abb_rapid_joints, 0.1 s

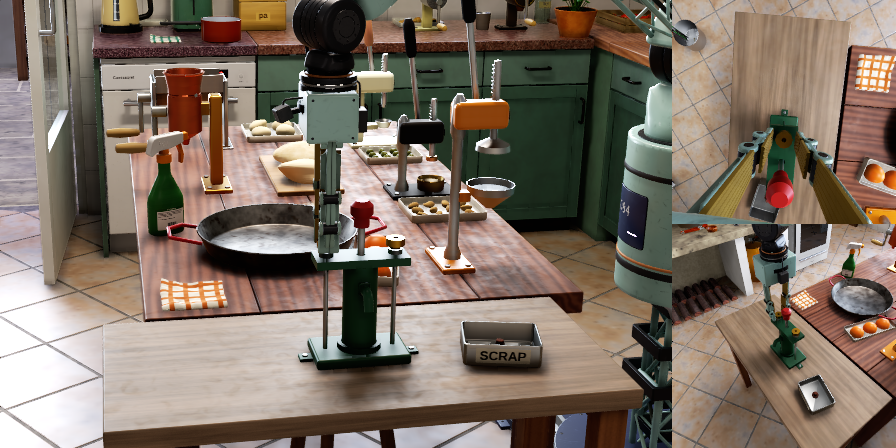R joints -27 52 72 0 55 30, 879 435 982, 0 0 -100, -4 -100 0, 42. Torso joints 160. Camera 1190 2127 1562, -18 -93 -31, -98 18 1
MoveAbsJ [-27.1,52.3,72.3,-0.1,55.5,29.8], vmax, fine, tool0;
g_MoveTo 42.4;
Set_torso [160.1];

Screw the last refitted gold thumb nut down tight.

MoveAbsJ [-27.2,52.3,72.4,-0.1,55.4,8.8], vmax, fine, tool0;
